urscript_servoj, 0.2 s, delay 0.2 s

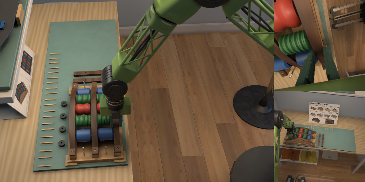R joints -14 44 105 1 30 -90, 823 200 877, 0 1 -100, -98 -22 0, 21. Torso joints 648. Base. Camera 646 1050 2001, 8 -68 -73, -99 -13 1
servoj([-0.2526, 0.7714, 1.8364, 0.0255, 0.5310, -1.5621])
rq_move(204)
set_torso([0.648])
set_base([0.000, 0.000, 0.0000])

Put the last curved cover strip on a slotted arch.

servoj([-0.2550, 0.7752, 1.8350, 0.0108, 0.5321, -1.5472])
rq_move(224)
set_base([0.000, 0.000, -0.0001])
